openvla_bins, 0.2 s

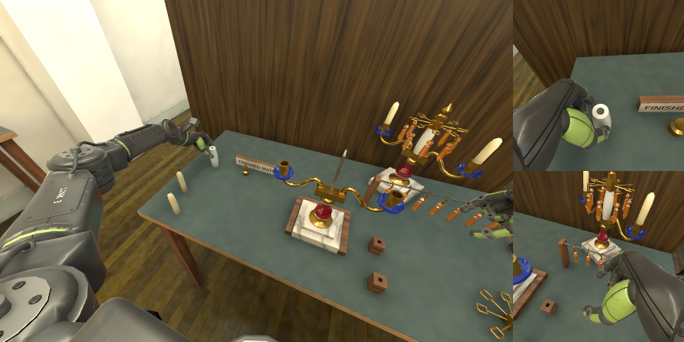R 478 109 431, -45 51 73, 41 -61 68, 34, tips 15 13 124, 16 80 126, 6 43 74, -10 40 66, -21 39 59. L -189 -78 834, 50 67 55, -7 67 -74, 12, tips 15 -28 124, 15 -68 125, 6 -44 68, -10 -40 61, -21 -40 55. Base. Head 24 42. Camera 571, 0 -74 -67

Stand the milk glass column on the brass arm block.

128 128 128 128 128 128 90 128 128 128 128 128 128 128 128 128 128 128 128 128 128 128 128 125 124 128 128 128 0 128 128 128 128 128 128 128 128 127 128 128 128 128 128 127 128 128 128 128 128
